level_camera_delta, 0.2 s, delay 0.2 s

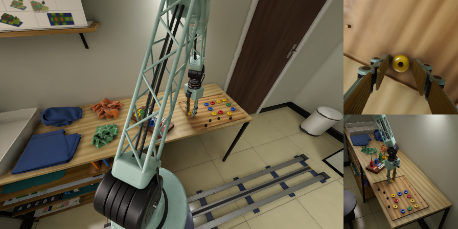R 153 694 753, 0 100 0, 61 0 -79, 54. Base. Head -108 44. Camera 727, 0 69 72, 100 0 0

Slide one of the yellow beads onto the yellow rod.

R500500500500500500452
